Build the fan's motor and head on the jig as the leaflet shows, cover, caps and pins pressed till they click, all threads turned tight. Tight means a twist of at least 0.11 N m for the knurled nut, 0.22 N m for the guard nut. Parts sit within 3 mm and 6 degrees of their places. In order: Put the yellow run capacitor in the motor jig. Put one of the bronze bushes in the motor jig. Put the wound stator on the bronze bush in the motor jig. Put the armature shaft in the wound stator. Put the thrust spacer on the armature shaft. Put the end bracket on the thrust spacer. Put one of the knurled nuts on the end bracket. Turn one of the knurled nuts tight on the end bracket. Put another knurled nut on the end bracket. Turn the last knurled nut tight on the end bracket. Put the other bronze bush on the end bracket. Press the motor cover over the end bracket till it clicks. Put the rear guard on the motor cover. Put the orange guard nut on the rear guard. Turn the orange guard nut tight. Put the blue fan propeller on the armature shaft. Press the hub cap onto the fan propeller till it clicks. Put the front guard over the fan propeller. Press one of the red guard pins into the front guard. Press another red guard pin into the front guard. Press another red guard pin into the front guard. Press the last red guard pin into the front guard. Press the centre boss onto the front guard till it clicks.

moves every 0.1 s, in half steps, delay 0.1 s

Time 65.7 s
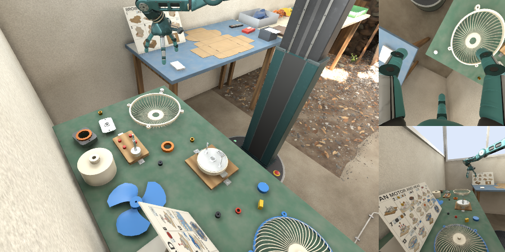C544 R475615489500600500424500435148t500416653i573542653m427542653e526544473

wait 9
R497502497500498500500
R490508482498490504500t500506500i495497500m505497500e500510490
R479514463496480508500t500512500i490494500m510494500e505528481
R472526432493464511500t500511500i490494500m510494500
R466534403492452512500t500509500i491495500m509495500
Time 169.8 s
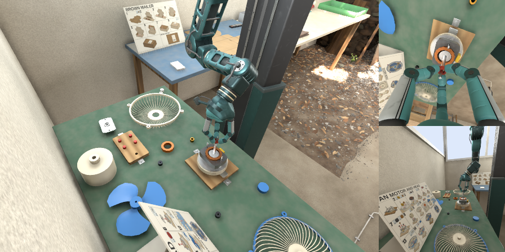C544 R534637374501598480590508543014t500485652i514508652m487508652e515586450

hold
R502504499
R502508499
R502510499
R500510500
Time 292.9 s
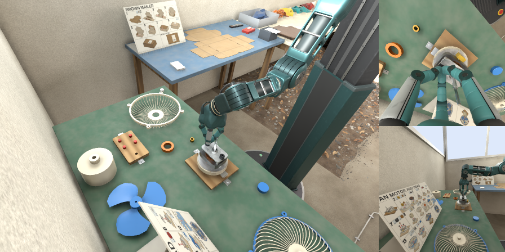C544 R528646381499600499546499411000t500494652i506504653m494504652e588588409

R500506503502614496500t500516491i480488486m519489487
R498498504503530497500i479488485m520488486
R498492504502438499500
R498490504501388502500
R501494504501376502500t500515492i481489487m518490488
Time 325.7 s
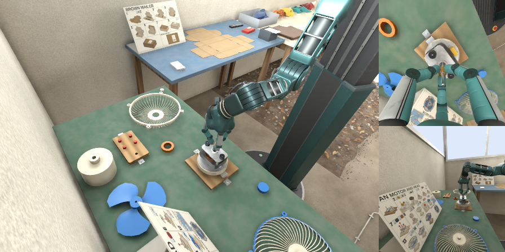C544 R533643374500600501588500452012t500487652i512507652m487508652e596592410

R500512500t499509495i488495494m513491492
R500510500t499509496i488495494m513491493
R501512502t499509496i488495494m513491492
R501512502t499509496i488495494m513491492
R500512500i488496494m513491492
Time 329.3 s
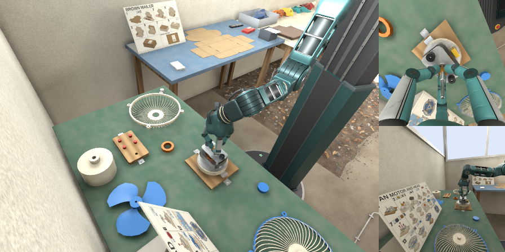C544 R533648373500600500587500451012t500487652i513507652m487508652e596592411

R500506500i488496494m513491492
R500508500t499509496i488496494m513491492
Rt499509496i488496494m513491492
Rt499509496i488496495m512491493
Rt499509496i488496495m512491493
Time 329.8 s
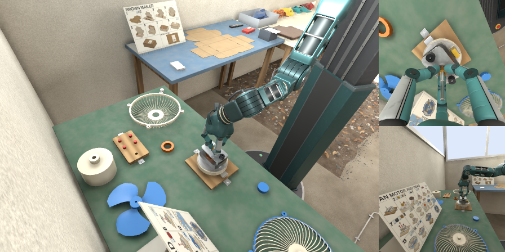C544 R533648373499600500587500451012t500487652i513507652m487507652e596592411

Rt499509496i488496495m512491493
R500506500t499509496i488496495m512491493
R499504498t499509496i488496495m512491493
R499502498t499509496i488496495m512491493
R500502497t499509496i488495494m512491493
R503502497t499509496i487495494m512491493
Rt499509496i487495494m512491493
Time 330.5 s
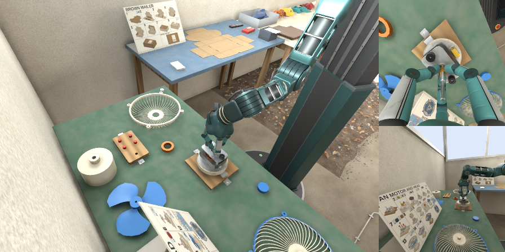C544 R533648373500600500587500451012t500487652i513507652m487507652e596592411

R506502501t499509495i488495494m512491493
R504504502t499510495i488496494m512491493
R504504505t499510495i488496494m512491493
R501504504t499509496i488496495m512491493
R499504506t499509496i488496495m512491493
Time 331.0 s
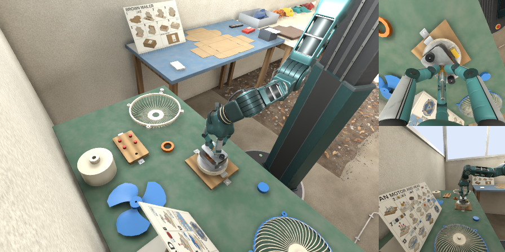C544 R534648373499600499587500451012t500487652i512507652m487508652e597593411

R498504504t499509496i488496495m512491493
R497504503t499509496i488496495m512491493
R496504501t499510495i488496494m512491493
R496504498t499509495i488496494m512491493
R497504497t499509495i488496494m512491493
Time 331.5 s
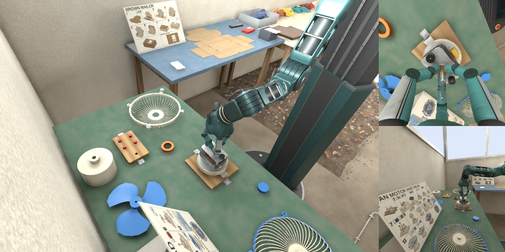C544 R533648373500600500587500451012t500487652i513507652m487508652e596592411

R499504496t499509496i488496495m512491493
R502504496t499509496i488496495m512491493
Rt499509496i488496495m512491493
R503504497t499510495i488496494m513491492
Rt499510495i488496494m512491492
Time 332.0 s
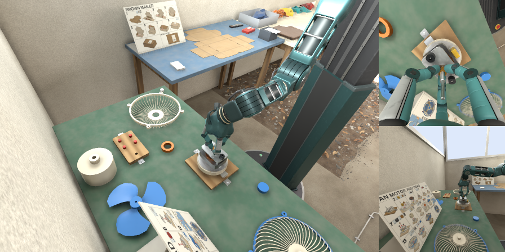C544 R533648373499600500587500451012t500487652i513507652m487507652e596592411

R503506500t499510495i488496494m512491493
Rt499510495i488496494m512491493
Rt499510495i488496494m512491493
R500504500t499510495i488496495m512491493
Rt499510495i488496495m512491493
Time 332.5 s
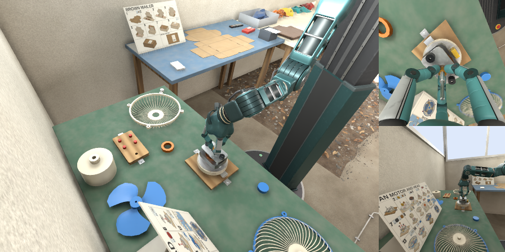C544 R533648373499600500587500451012t500487652i513507652m487508652e596592411

Rt499510495i488496494m512491493
Rt499510495i488496494m512491493
Rt499510495i488496494m512491493
R502502499t499510495i488496494m512491493
R502492499t499510495i488496494m512491493
R501486502t499510495i488496494m512491493
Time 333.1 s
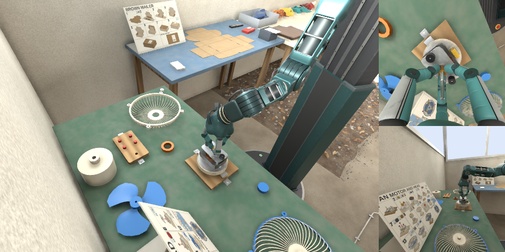C544 R534648373500600500587500451012t500487652i513507652m487508652e596592411

R500488500t499510495i488496494m512491493
Rt499510495i488496494m512491493
R500498500t499510495i488496495m512491493
Rt499510495i488496495m512491493
Rt499509495i488496494m512491493
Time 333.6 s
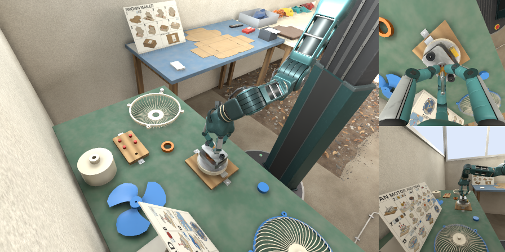C544 R534646373500600500587500451012t500487652i513507652m487508652e596592411

Rt499509495i488496494m512491493
Rt499509495i488496494m512491493
Rt499509496i488496494m512491493
Rt499509496i488496494m512491493
R500504500t499509496i488496494m512491493
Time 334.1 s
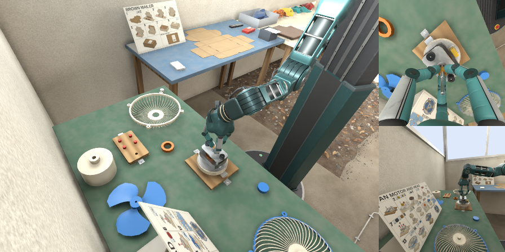C544 R534646373500600500587500451012t500487652i513507652m487508652e596592411

R498508501t499510495i488496494m512491493
R498508501t499510495i488496494m512491493
R500508500t499509495i488496494m512491493
R500508500t499509495i488496494m512491493
R500508500t499509496i488496494m512491493
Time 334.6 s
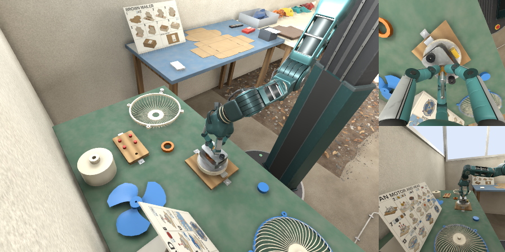C544 R533648373500600500587500451012t500487652i513507652m487508652e596592411

Rt499509496i488496495m512491493
R500500500t499509496i488496495m512491493
Rt499510496i488496495m512491493
Rt499509495i488496494m512491493
Rt499509495i488496494m512491493
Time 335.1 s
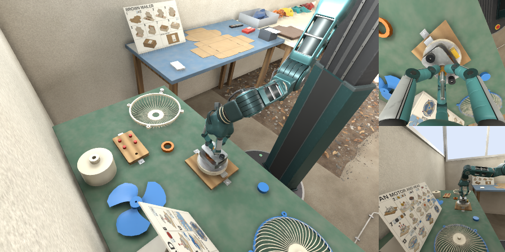C544 R533648373500600500587500451012t500487652i513507652m487508652e596592411

Rt499509495i488496494m512491493
Rt499509496i488496494m512491493
R499496498t499509496i488496495m512491493
R499488498500498500500t499509496i488496495m512491493
R499486498t499509495i488496494m512491493
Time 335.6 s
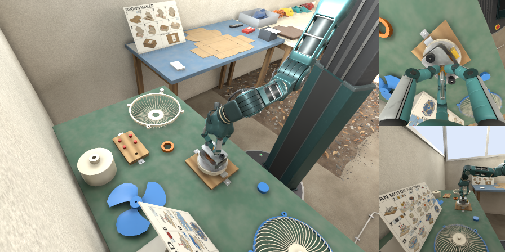C544 R533647373500600500587500451012t500487652i513507653m487508652e596592411

Rt499509496i488496494m512491493
Rt499509496i488496494m512491493
Rt499509496i488496494m512491493
Rt499509495i488496494m512491493
Rt499509495i488496494m512491493
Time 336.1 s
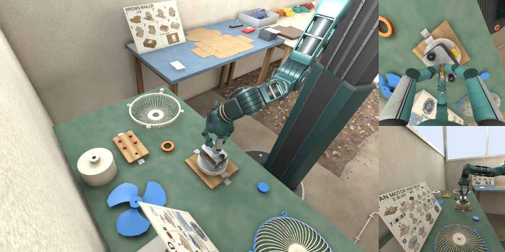C544 R533646373500600500588500452012t500487652i513507652m487508652e596592411

Rt499509495i488496494m512491493
Rt499509496i488496494m512491493
Rt499509496i488496494m512491493
R500502500t499509496i488496494m512491493
R500506500t499509496i488496494m512491493
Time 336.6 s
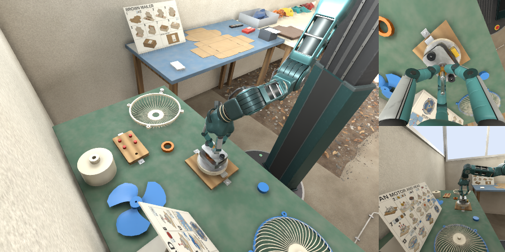C544 R533646373500600500588500452012t500487652i513507652m487508652e596592411

R500508500t499509496i488496494m512491493
R500508500t499509495i488496494m512491493
R500508500t499509495i488496494m512491493
R500508500t499509495i488496494m512491493
R500506500t499509496i488496494m512491493
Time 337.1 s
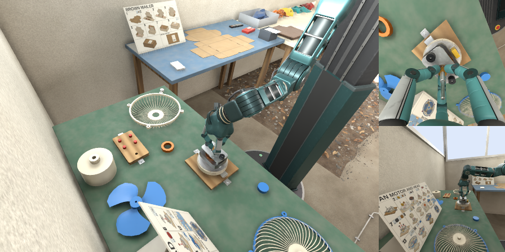C544 R533648373499600500588500452012t500487652i513507652m487508652e596592411

R500500500t499509496i488496494m512491493
Rt499509496i488496494m512491493
Rt499509495i488496494m512491493
Rt499509495i488496494m512491493
Rt499509496i488496494m512491493
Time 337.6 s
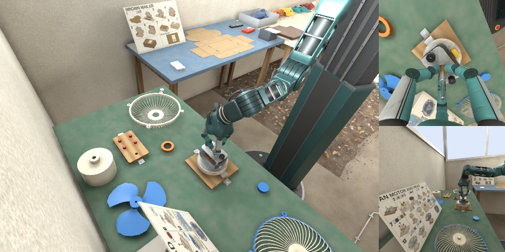C544 R533648373500600500588500452012t500487652i513507652m487508652e596592411

Rt499509496i488496494m512491493
Rt499509496i488496494m512491493
R497502497t499509495i488496494m512491493
Rt499509496i488496494m512491493
R501502494t499509496i488496494m512491493
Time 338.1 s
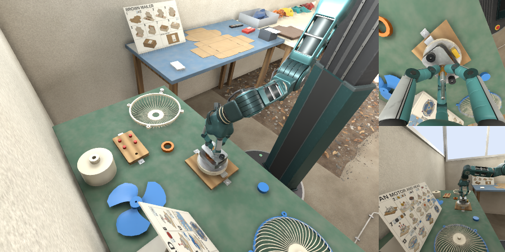C544 R533648373500600500588500452012t500487652i513507652m487508652e596592411

R503502495t499509496i488496494m512491493
R505502496t499509496i488496494m512491493
R506502501t499509496i488496495m513491493
R507502505t499509496i488496495m512491493
R505502506500500497500t499510495i488496494m512491493
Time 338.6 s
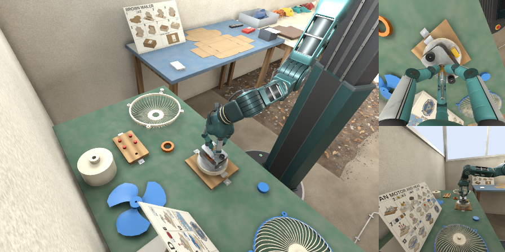C544 R534648373499600500588501452012t500487652i512507652m487508652e597593411

R502504506t499510495i488496494m512491493
R499504506t499510495i488496494m512491493
R497504505t499509495i489497494m512491493
R495502504t499509496i489497495m512491493
R494502499t499509496i488496495m512491493
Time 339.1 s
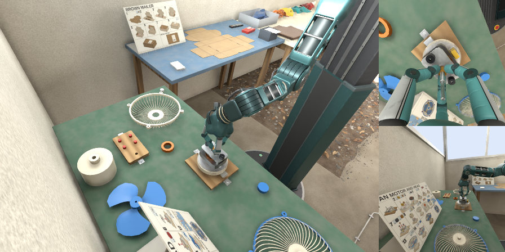C544 R533648374501600500588499452012t500487652i513507652m487508652e596592411

R495502497t499509496i488496495m512491493
R498502494t499509495i488496494m512491493
R501504494t499509496i488496495m512491493
R503504495t499509496i488496495m513491493
R505504496t499509495i488496494m512491493
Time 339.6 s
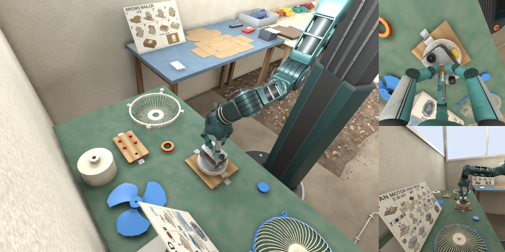C544 R533648373501600500588500452012t500487652i513507652m487508652e596592410

Rt499509496i488496495m512491493
R504504499t499509496i488497495m512491493
R503504500t499509496i488497495m512491493
Rt499510495i489497495m512491493
R501504502500500500500t499510495i489497495m512491493
Rt499510495i489497495m512491493
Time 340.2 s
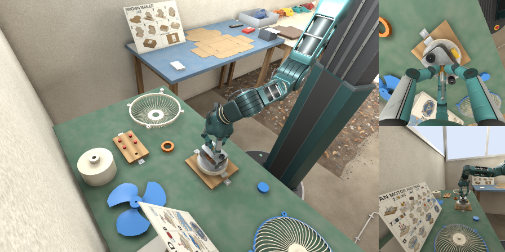C544 R533648373500600500588500452012t500487652i512507652m487508652e596592411

Rt499509495i489497495m512491493
Rt499509495i489497495m512491493
Rt499509496i489497496m512491493
Rt499509496i489497496m512491493
R502500499t499509496i489497496m512491493
R500492500t499510495i489497495m512491492
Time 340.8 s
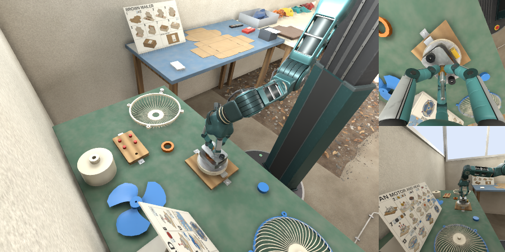C544 R533648373500600500588500452012t500487652i512507652m487508652e596592411

R500486500t499509496i489497495m512491493
Rt499509496i488497495m512491493
Rt499509495i488497494m512491493
Rt499509495i488497494m512491493
Rt499509495i488497494m512491493
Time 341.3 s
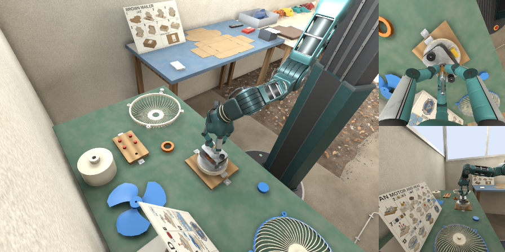C544 R533646373500600500588500452012t500487652i513507653m487508652e596592411

Rt499509496i488497495m512491493
Rt499509496i488497495m512491493
Rt499509496i488497495m512491493
Rt499509496i488497494m512491493
Rt499509495i488497494m512491493
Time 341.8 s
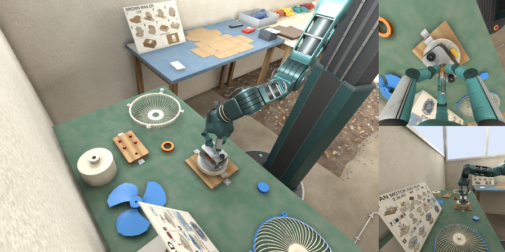C544 R533646373500600500588500452012t500487652i513507653m487508652e596592411

R500504500t499509495i488497494m512491493
R500508500t499509496i488497495m512491493
R500510500t499509496i488497495m512491493
R500508500t499509496i488497495m512491493
R500508500t499509495i488497494m512491493
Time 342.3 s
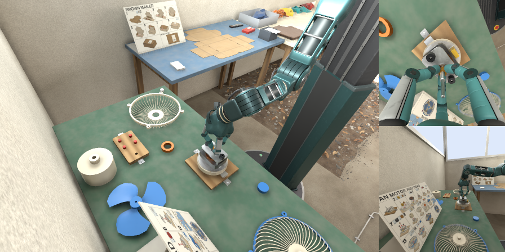C544 R533648373500600500588500452012t500487652i513507652m487508652e596592411

R500508500t499509495i488497494m512491493
Rt499509496i488497495m512491493
R500500500t499509496i488497495m512491493
Rt499509496i488497495m512491493
Rt499509496i488497495m512491493
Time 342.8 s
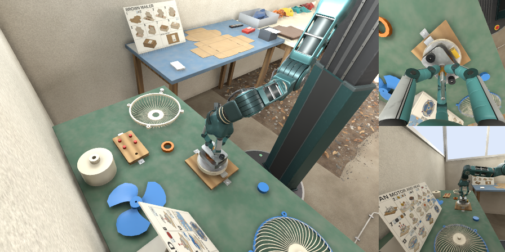C544 R533648373500600500588500452012t500487652i513507652m487508652e596592411

Rt499509495i488497494m512491493
Rt499509495i488497494m512491493
Rt499509495i488497494m512491493
Rt499509496i488497495m512491493
R500494500t499509496i488497495m512491493
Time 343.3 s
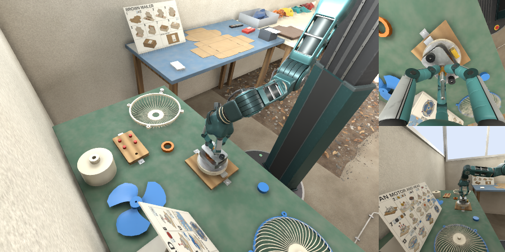C544 R533648373500600500588500452012t500487652i513507652m487508652e596592411

R500488500500502500500t499509496i488497495m512491493
R500488500t499509496i488497495m512491493
Rt499509496i488497495m512491493
Rt499509496i488497495m512491493
Rt499509495i488497494m512491493
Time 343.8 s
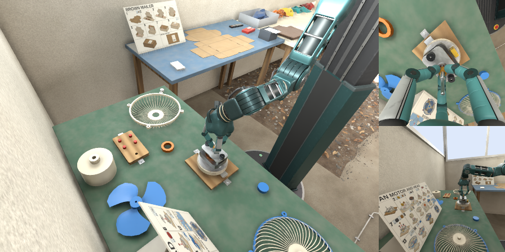C544 R533646373500600500587500451012t500487652i513507652m487508652e596592411

Rt499509495i488497494m512491493
Rt499509495i488497494m512491493
Rt499509496i488497495m512491493
Rt499509496i488497495m512491493
Rt499509496i488497495m512491493
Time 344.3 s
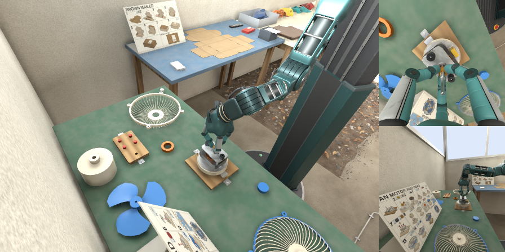C544 R533646373500600500587500451012t500487652i513507652m487508652e596592411

R500504500t499509496i488497494m512491493
R500508500t499509496i488497494m512491493
R500510500t499509495i488497494m512491493
R500510500t499509496i488497495m512491493
R500508500t499509496i488497495m512491493
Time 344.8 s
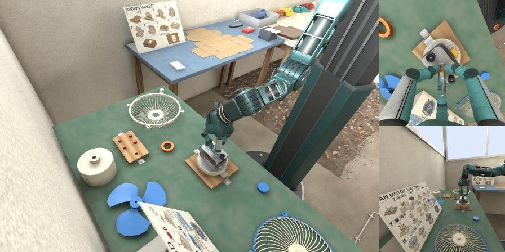C544 R533648373500600500587500451012t500487652i513507652m487508652e596592411

R500508500t499509496i488497495m512491493
Rt499509495i488497494m512491493
R500500500t499509495i488497495m512491493
Rt499509495i488497495m512491493
Rt499509496i488497495m512491493
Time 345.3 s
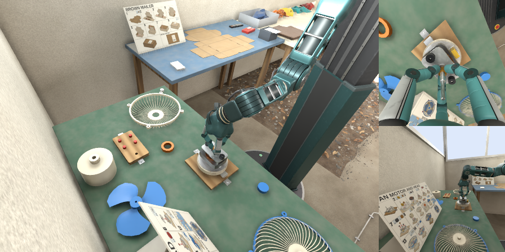C544 R533648373500600500587500451012t500487652i513507652m487508652e596592411

Rt499509496i488497495m512491493
Rt499509496i488497495m512491493
Rt499509496i488497495m512491494
R499502498t499509495i488497494m512491493
R496502495t499509495i488497494m512491493
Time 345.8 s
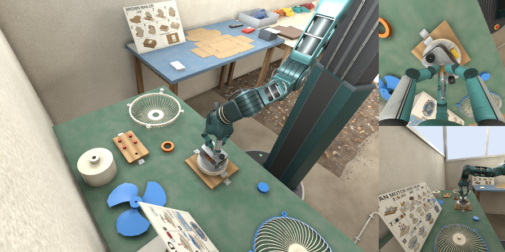C544 R533648373500600500587500451012t500487652i513507652m487508652e596592411

R495502494t499509496i488497495m512491493
R498502494t499509496i488497495m512491493
R502502493t499509496i487497495m513491493
R506502495t499509496i487497495m513491493
R506502498t499509496i487497495m512491493
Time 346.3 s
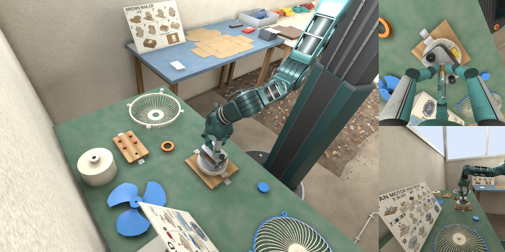C544 R533648373500600500587500451012t500487652i513508652m488507652e596592410

R507504502t499509495i487497494m511492493
R507504505t499510495i487497494m511492493
R504504507t499510495i488497494m511492493
R499504508t499509496i488497495m512491494
R495504507t499509496i488497495m512491494
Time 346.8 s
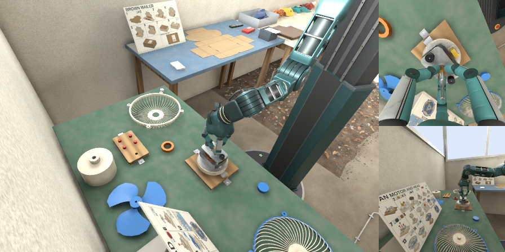C544 R534648374500600500587500451012t500487652i512507652m487508652e596593411

R494504505t499509496i488497495m512491494
R494504499t499509495i488497494m512491493
R493504495t499509495i488497494m512491493
R495504494t499509496i487497494m512491493
R496504493t499509496i487496494m511492494
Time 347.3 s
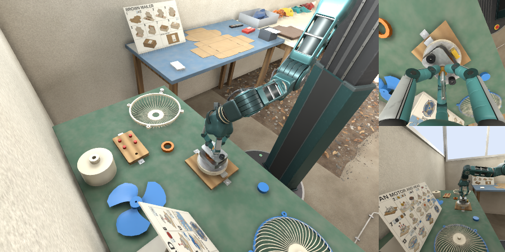C544 R533648374501600500587499451012t500488652i514508653m487507652e595592410

R501504492t499509496i486496493m511492494
R503504495t499509496i486496493m511492494
Rt499509496i485495493m510493495
R503504500t499509496i485495493m510493495
Rt499509496i485495493m510493495
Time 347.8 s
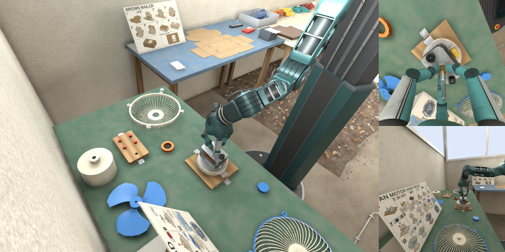C544 R533648373500600500587500451012t500488652i514508653m488507651e596592410

R501504502t499509496i485495493m510493495
Rt499509496i485495493m510493495
Rt499509496i485495493m510493495
Rt499509496i485495493m510493495
Rt499509495i485495492
Rt499509495i484495492
Rt499509495i484494492m510494495
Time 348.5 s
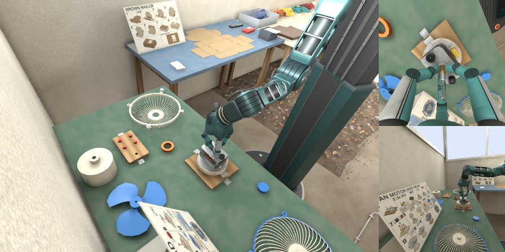C544 R533648373500600500587500451011t500488652i514508653m488507651e596592411

Rt499509496i484494492
Rt499509496i484494492
R500506500501498502500t499509496i484494492
Rt499509496i484494492
Ri484494492
Ri484494492
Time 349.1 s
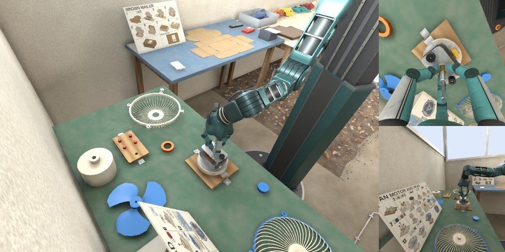C544 R533648373499600500588501452011t500488652i514508653m488507651e596592411

Rt499509495i484494492
R500502500i484494491
R501494502i484494491
R501486502i484494492
Ri484494492
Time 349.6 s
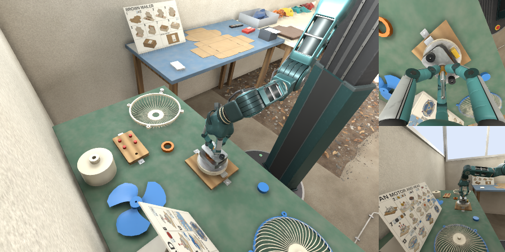C544 R533647373499600500588501452012t500488652i514508652m488507652e596592411

R501494502i484494492
Ri484494492
Ri484494492
Ri484494492
Ri484494492m511495494
Ri484494492
Ri484494492m511495495
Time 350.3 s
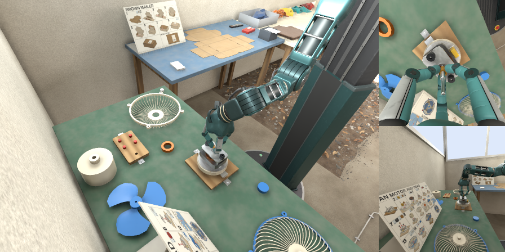C544 R533646373499600500588501452012t500488652i514508652m488507652e596592411

R500500500i484494492m511495495
R499504498i484494492m511495495
R497510497i484494492m511495494
R499512498i484494492m511495494
R500512500i484494492m511495494
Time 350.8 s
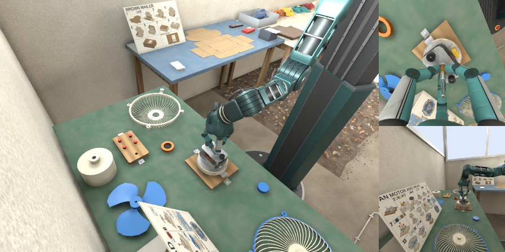C544 R533648373500600500588501452012t500488652i514508652m488507652e596592411

Ri484494492m511495495
R500500500i484494493m511495495
Ri484494493m511495495
Ri484494492m511495494
Ri484494492m511495494
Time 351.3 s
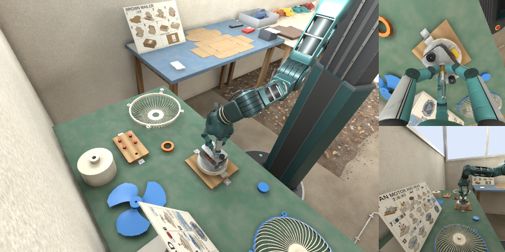C544 R533648373500600500588501452012t500488652i514508653m488507652e596592411

Ri484494492m511495494
Ri484494492m511496495
Rt500509496i484494492m511496495
R498494501i484494492m511496495
R497488500499502498500i484494492m511496495
